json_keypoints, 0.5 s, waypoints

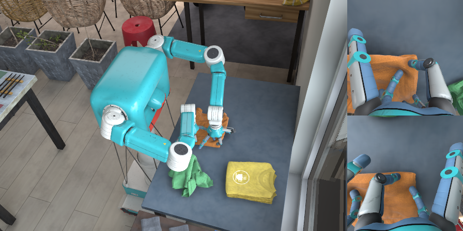R 300 -31 19, 0 0 -100, -71 70 0, 30, tips 0 -22 123, 96 0 108, 0 22 123, -96 0 109. L 426 -18 19, -1 -1 -100, 71 -71 0, 19, tips 0 17 121, 94 0 110, 0 -15 120, -94 0 110. Base. Camera 700 -1000 1369, -30 60 -74, 94 32 -12
{"right": {"points": [299.7, -31.2, 138.7, 317.4, -48.3, 18.6, 281.7, -13.0, 18.8], "thumb": [0.0, -22.0, 123.4], "index": [96.5, 0.0, 108.3], "middle": [0.0, 21.7, 122.8], "ring": [-95.7, 0.0, 108.7]}, "left": {"points": [426.4, -17.3, 139.0, 439.2, -31.8, 19.0, 411.8, -4.2, 19.0], "thumb": [0.0, 17.0, 120.5], "index": [94.3, 0.0, 110.3], "middle": [0.0, -15.4, 119.9], "ring": [-94.1, 0.0, 110.4]}, "base": [0.0, 0.0, 0.000]}

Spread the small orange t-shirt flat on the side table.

{"right": {"points": [300.5, -31.0, 135.5, 314.4, -44.6, 15.4, 286.2, -16.7, 15.5], "thumb": [0.0, -14.7, 123.4], "index": [95.9, 0.0, 108.6], "middle": [0.0, 16.6, 123.5], "ring": [-96.0, 0.0, 108.4]}, "left": {"points": [426.1, -16.6, 134.8, 432.2, -24.4, 14.8, 418.1, -10.2, 14.8], "thumb": [0.0, -8.6, 104.8], "index": [84.4, 0.0, 117.8], "middle": [0.0, 17.7, 95.3], "ring": [-84.3, 0.0, 117.4]}}
